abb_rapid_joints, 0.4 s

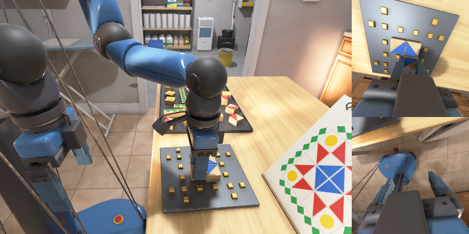R joints 10 -49 144 1 -89 -10, 171 -228 108, 10 0 -99, 0 -100 0, 94. L joints -47 21 74 0 -95 51, 411 -133 44, 0 0 -100, 8 -100 0, 34. Torso joints 802. Base. Camera 348 -501 406, 2 85 -52, 100 -2 1
T_ROB_R: MoveAbsJ [10.3,-49.2,144.0,1.1,-89.1,-10.3], vmax, fine, tool0;
T_ROB_R: g_MoveTo 94.0;
T_ROB_L: MoveAbsJ [-46.6,20.5,73.9,-0.1,-94.6,51.1], vmax, fine, tool0;
T_ROB_L: g_MoveTo 33.8;
Set_torso [802.1];
Set_base [0.0,0.0,0.0];

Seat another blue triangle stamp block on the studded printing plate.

T_ROB_R: MoveAbsJ [10.8,-48.7,143.8,1.2,-89.5,-10.8], vmax, fine, tool0;
T_ROB_L: MoveAbsJ [-46.6,20.9,71.0,-0.3,-91.9,51.1], vmax, fine, tool0;
T_ROB_L: g_MoveTo 43.8;
Set_base [-0.1,-0.1,0.0];
